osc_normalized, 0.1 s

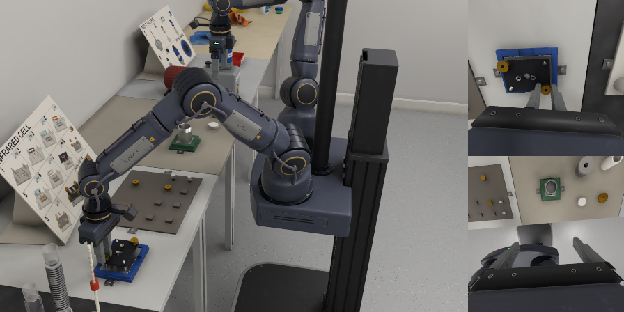R 329 -174 314, 0 0 -100, 0 -100 0, 110. L 479 489 47, 0 0 -100, 13 99 0, 20. Base. Camera -25 1389 900, 17 -85 -50, -98 -20 1

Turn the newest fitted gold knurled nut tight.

[0.000, 0.000, 0.000, 0.000, 0.000, 0.000, -1.00, 0.000, 0.000, 0.000, 0.000, 0.001, -0.326, 0.82, 0.000, 0.000, 0.000]
